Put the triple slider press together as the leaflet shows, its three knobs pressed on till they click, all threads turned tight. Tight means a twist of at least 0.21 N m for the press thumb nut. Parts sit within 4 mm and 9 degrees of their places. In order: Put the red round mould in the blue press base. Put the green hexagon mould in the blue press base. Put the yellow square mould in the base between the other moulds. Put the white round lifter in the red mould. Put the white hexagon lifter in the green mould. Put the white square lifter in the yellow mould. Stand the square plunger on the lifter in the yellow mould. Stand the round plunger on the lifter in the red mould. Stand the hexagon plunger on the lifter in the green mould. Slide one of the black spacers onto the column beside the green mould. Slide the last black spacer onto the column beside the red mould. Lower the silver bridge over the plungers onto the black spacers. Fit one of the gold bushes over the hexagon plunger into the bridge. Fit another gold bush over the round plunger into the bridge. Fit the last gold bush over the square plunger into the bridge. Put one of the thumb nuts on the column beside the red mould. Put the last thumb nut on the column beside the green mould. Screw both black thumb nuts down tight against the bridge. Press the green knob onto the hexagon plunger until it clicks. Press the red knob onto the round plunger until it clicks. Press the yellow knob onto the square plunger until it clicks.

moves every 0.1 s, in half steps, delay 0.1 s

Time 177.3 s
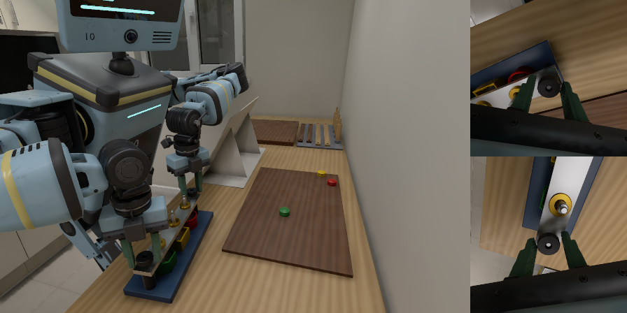C523 R453598348500600501592500539039e387544307 L465598410500600500567501574039e495525479

R500502500500394500500 L500500500500394500500
R500500500500394500500 L500500500500396500500e493478498
R500500500500394500500 L500502500501394502500
R500500500500394500500 L500500500501394502500e489478493
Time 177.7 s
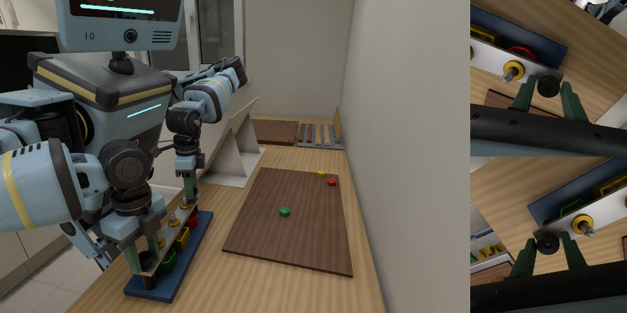C523 R453598348500600501535500594039e387544307 L465598410500600499493501600039e494520478

R500500500500394500500 L500498500500394500500
R500500500500394500500e499492498 L501498502500394500500
R500500500500394500500 L500500500500394500500e488476495
R500500500500394500500 L500500500500394500500
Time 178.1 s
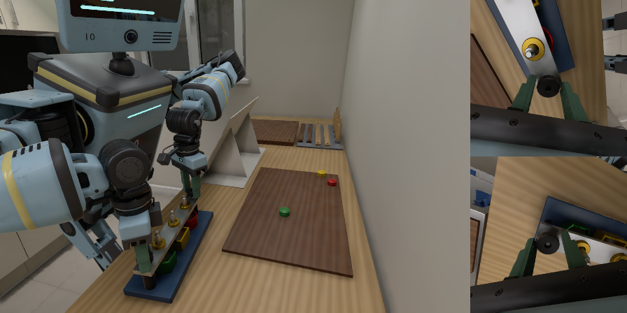C523 R453598347500600500457500590039e387544307 L465598410500600499423500564039e492516478

R500500500501394502500 L500500500500394500500e484472493
R500500500501394502500 L500500500501396502500
R500500500500394500500 L500500500501396502500e478468490
R500500500500394500500 L500500500500394500500
